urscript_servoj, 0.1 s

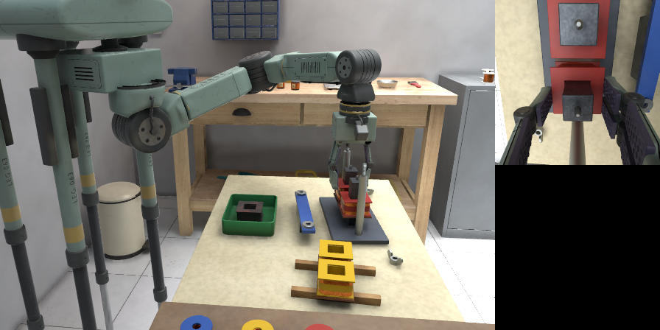R joints -66 106 81 101 73 96 29, 705 116 86, 0 0 -100, -91 -42 0, 55. Torso joints 586. Base. Camera 886 -757 429, -42 84 -33, 90 44 -1
servoj([-1.1544, 1.8478, 1.4162, 1.7562, 1.2721, 1.6684, 0.5030])
rq_move(137)
set_torso([0.586])
set_base([0.000, 0.000, 0.0000])

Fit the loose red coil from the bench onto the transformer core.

servoj([-1.1560, 1.8416, 1.4217, 1.7620, 1.2782, 1.6612, 0.5009])
rq_move(149)
set_base([0.000, 0.000, 0.0002])
